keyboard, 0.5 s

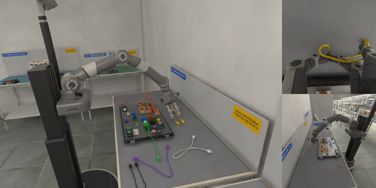R 225 700 1331, 25 97 -3, 15 -7 -99, 0, tips 0 -13 158, 30 95 176, 0 6 161, -30 94 176. Base. Camera 739, -2 36 93, 100 6 0

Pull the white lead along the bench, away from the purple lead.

> a1 f16 w8
